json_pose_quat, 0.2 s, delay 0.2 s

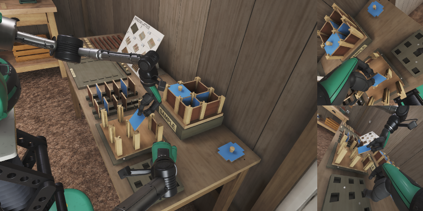R 442 -254 112, 18 30 -94, 46 82 35, 19, tips 15 23 125, 15 71 125, 6 43 74, -10 41 66, -21 39 59. L 477 -59 163, -55 8 -83, -84 -1 55, 1, tips 15 -38 124, 24 -54 125, 6 -54 125, -10 -43 56, -22 -42 51. Base. Camera 190 -638 703, 42 67 -61, 87 -48 6
{"right": {"position": [0.442, -0.254, 0.112], "rotation": [0.050, 0.252, 0.952, 0.168], "gripper": 0.019, "thumb": [0.015, 0.023, 0.125], "index": [0.015, 0.071, 0.125], "middle": [0.006, 0.043, 0.074], "ring": [-0.010, 0.041, 0.066], "little": [-0.021, 0.039, 0.059]}, "left": {"position": [0.477, -0.059, 0.163], "rotation": [0.172, 0.671, -0.683, -0.231], "gripper": 0.001, "thumb": [0.015, -0.038, 0.124], "index": [0.024, -0.054, 0.125], "middle": [0.006, -0.054, 0.125], "ring": [-0.010, -0.043, 0.056], "little": [-0.022, -0.042, 0.051]}, "base": [0.000, 0.000, 0.000]}

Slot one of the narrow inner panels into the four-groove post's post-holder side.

{"right": {"middle": [0.006, 0.044, 0.075], "little": [-0.022, 0.040, 0.059]}, "left": {"position": [0.478, -0.060, 0.160], "rotation": [0.186, 0.675, -0.679, -0.218], "thumb": [0.016, -0.052, 0.119], "index": [0.022, -0.047, 0.123], "middle": [0.005, -0.047, 0.122], "ring": [-0.010, -0.042, 0.056], "little": [-0.021, -0.041, 0.052]}}
